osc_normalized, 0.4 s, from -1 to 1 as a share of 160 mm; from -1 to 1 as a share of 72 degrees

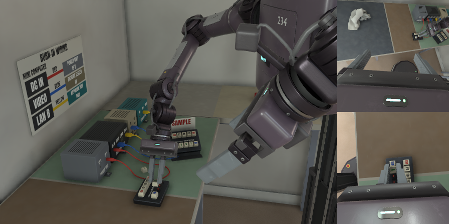R 408 -159 73, 23 49 -84, 91 -42 1, 16. L 362 328 450, 44 -52 -73, -63 -76 16, 110. Base. Camera 506 729 687, -15 -90 -40, -98 18 -3

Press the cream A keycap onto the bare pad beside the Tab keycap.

[-0.005, 0.009, -0.009, 0.000, 0.000, 0.000, 1.00, 0.000, 0.000, 0.000, 0.000, 0.000, 0.000, -1.00, 0.000, 0.000, 0.000]
